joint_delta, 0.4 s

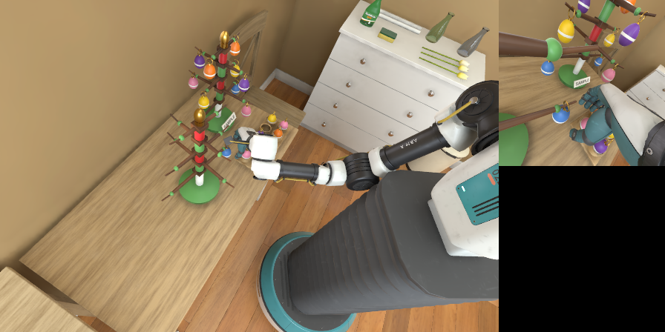R joints 17 2 75 -39 -79 93, 497 -363 110, 20 -6 -98, 6 -100 7, 53, tips 15 13 125, 21 81 126, 3 81 126, -12 80 122, -27 82 109. Torso joints 448. Base. Camera 587 203 904, -14 -52 -84, -99 1 16

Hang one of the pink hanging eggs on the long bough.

R436576621567430436499t500501500i500500500m500500500r500501500l500501500
